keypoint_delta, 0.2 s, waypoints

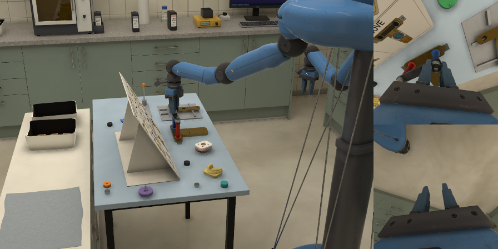R 666 959 2484, 0 100 0, -70 0 71, 33. L -61 953 2210, 0 100 0, 47 0 88, 24. Base. Camera 1065, 0 42 91, 100 0 0

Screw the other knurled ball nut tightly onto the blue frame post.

R501500501 L501500501505500510496500491 B500500500
